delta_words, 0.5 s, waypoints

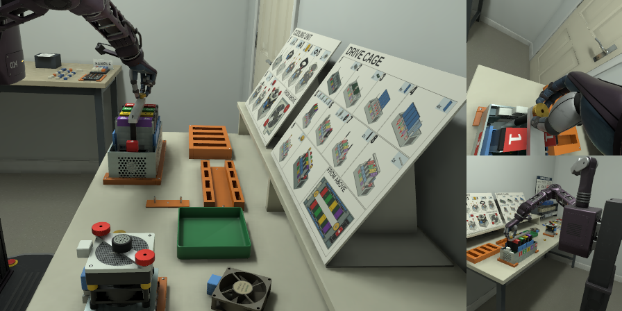R -260 281 1163, 0 100 -1, 40 1 92, 19, tips 12 23 104, 20 54 106, 5 55 105, -8 34 48, -18 34 43. Base. Camera 458, 2 37 93, 100 -6 0

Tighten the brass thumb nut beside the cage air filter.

R up 1 near 1 cw 56 close 14t503517495i498491497m500490496r500500500l500500500 B500500500
